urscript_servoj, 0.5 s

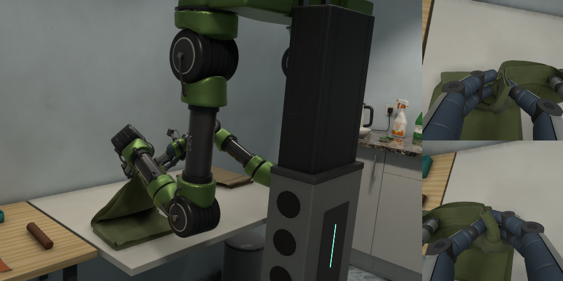R joints -10 -5 122 49 -74 83, 541 -47 195, 65 23 -72, 15 -97 -17, 1, tips 0 -14 145, 12 2 147, -12 7 146. L joints -6 -5 122 51 -77 81, 541 70 194, 65 -23 -72, -15 -97 17, 3, tips 0 18 145, 12 -2 147, -12 -2 146. Torso joints 658. Base. Camera -603 917 605, 67 -72 -20, -72 -69 6
servoj([-0.1662, -0.0819, 2.1228, 0.8477, -1.2940, 1.4524]) # right
rq_move(252) # right
set_thumb([0.000, -0.014, 0.145]) # right
set_index([0.012, 0.002, 0.147]) # right
set_middle([-0.012, 0.007, 0.146]) # right
servoj([-0.0978, -0.0907, 2.1296, 0.8890, -1.3424, 1.4077]) # left
rq_move(249) # left
set_thumb([0.000, 0.018, 0.145]) # left
set_index([0.012, -0.002, 0.147]) # left
set_middle([-0.012, -0.002, 0.146]) # left
set_torso([0.658])
set_base([0.000, 0.000, 0.0000])

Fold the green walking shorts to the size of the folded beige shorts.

servoj([-0.1656, -0.0812, 2.1215, 0.8488, -1.2942, 1.4519]) # right
rq_move(255) # right
set_thumb([0.000, 0.017, 0.127]) # right
set_index([0.012, -0.021, 0.133]) # right
set_middle([-0.012, -0.016, 0.133]) # right
servoj([-0.0976, -0.0906, 2.1298, 0.8891, -1.3435, 1.4077]) # left
rq_move(255) # left
set_thumb([0.000, -0.013, 0.129]) # left
set_index([0.012, 0.023, 0.132]) # left
set_middle([-0.012, 0.019, 0.133]) # left
